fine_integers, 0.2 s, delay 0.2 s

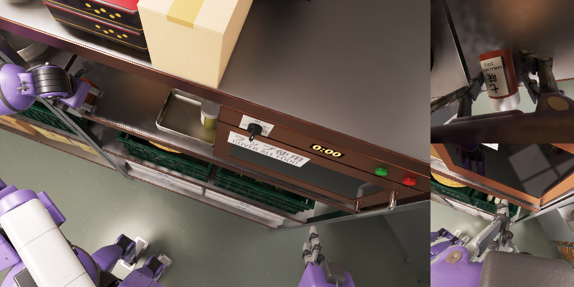R 443 -457 191, 66 29 -69, 40 -92 0, 0. L 463 347 45, 26 28 -92, 18 -95 -23, 84. Camera 286 -234 912, 31 14 -94, 55 -83 6
44250,-45714,19084,-26935,-5666,-11452,0,46256,34659,4516,-28424,-2189,-4180,8363

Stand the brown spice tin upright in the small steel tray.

44263,-45693,19091,-26936,-5669,-11452,14,45381,34793,4111,-29024,-2440,-3871,9264
